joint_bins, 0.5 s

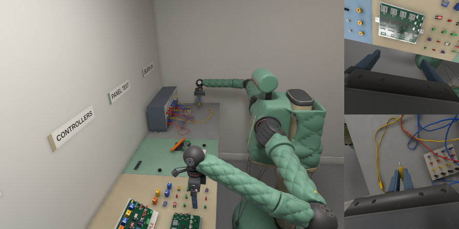R joints 98 92 -96 90 115 -91 -87, 592 -760 131, 3 42 -91, 100 -9 0, 11. L joints 120 103 -96 116 -85 113 -165, 456 698 256, 0 0 -100, 0 -100 0, 110. Torso joints 578. Base. Camera 336 1439 987, 23 -89 -40, -97 -21 -10

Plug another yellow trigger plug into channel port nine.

133 129 143 115 121 135 189 0 128 128 128 128 128 128 128 255 128 128 128 128
